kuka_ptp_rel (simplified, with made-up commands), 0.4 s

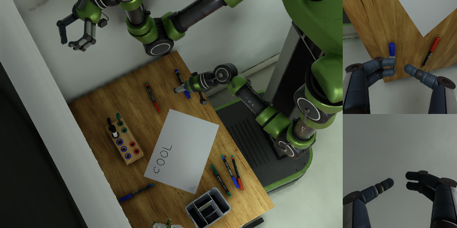R joints 6 49 124 0 -107 -86, 675 -191 669, 78 57 -26, -49 82 31, 22, tips 0 -20 130, 12 19 130, -12 19 130. L joints -72 -7 102 -50 -63 -96, 311 -176 62, 24 -32 -91, 96 -4 27, 16, tips 0 17 129, 12 -16 131, -12 -16 130. Torso joints 637. Base. Camera 680 572 1962, -14 -33 -93, -91 40 -1

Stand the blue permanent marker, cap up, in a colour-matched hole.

R: GRIP(22.9)
L: PTP_REL {A1 0.24, A2 -0.09, A3 -1.32, A4 0.34, A5 1.04, A6 1.26}
L: GRIP(16.0)
